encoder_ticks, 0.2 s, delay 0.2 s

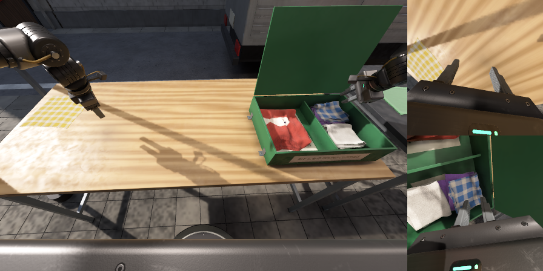R joints 107 58 -116 63 -54 7 5, 661 -615 957, 49 -5 -87, 87 7 49, 25. L joints 108 47 -114 86 -74 -4 -106, 613 451 937, 25 17 -95, -77 -56 -30, 71. Torso joints 685. Base. Head 0 52. Camera 125 0 1373, 61 0 -79, 0 -100 0
3263,2713,732,2762,1429,2124,2105,25,3276,2581,748,3027,1202,2006,846,71,685,0,0,2048,2048,2640

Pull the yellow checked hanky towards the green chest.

3297,2752,744,2858,1390,2077,2137,30,3276,2581,748,3027,1202,2006,846,71,685,0,0,2048,2047,2640
